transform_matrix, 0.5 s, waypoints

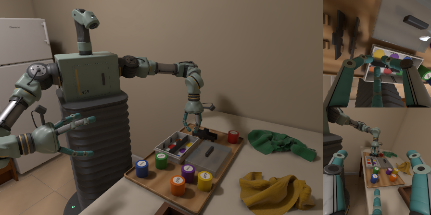R 471 -123 1066, -14 99 -7, 96 11 -27, 142, tips 0 -82 147, 71 41 147, -71 41 147. L 403 399 891, 17 -8 -98, 93 -31 18, 24, tips 0 19 146, 17 -10 146, -18 -10 146. Base. Camera 1115 -216 1384, -80 48 -37, 52 86 -1
right matrix: 0.260 0.956 -0.137 0.471 0.104 0.114 0.988 -0.123 0.960 -0.272 -0.070 1.066; gripper: 0.142; thumb: 0.000 -0.082 0.147; index: 0.071 0.041 0.147; middle: -0.071 0.041 0.147
left matrix: 0.317 0.933 0.168 0.403 0.948 -0.308 -0.079 0.399 -0.022 0.185 -0.983 0.891; gripper: 0.024; thumb: 0.000 0.019 0.146; index: 0.017 -0.010 0.146; middle: -0.018 -0.010 0.146
base: 0.000 0.000 0.000

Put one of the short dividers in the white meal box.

right matrix: 0.259 0.956 -0.137 0.471 0.103 0.114 0.988 -0.123 0.960 -0.271 -0.069 1.066
left matrix: 0.094 0.978 0.188 0.398 0.990 -0.111 0.082 0.466 0.101 0.178 -0.979 0.887; thumb: 0.000 0.020 0.146; index: 0.017 -0.009 0.146; middle: -0.017 -0.011 0.146
